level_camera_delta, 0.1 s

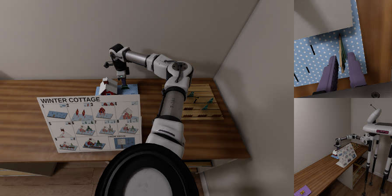R -150 586 575, 1 100 0, -11 0 99, 18. Base. Head 0 53. Camera 665, 0 80 61, 100 0 0

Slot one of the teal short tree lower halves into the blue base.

R503471499 B500500500
